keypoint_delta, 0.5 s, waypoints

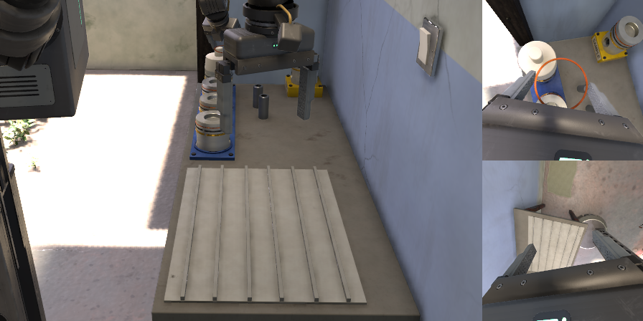R 40 292 672, 0 100 0, -90 0 -43, 110. L -32 504 1741, 24 82 51, 91 -1 -41, 100. Base. Camera 700, 1 47 88, 100 -2 0

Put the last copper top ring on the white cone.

R500500500 L480518570473500538465498485 B500500500
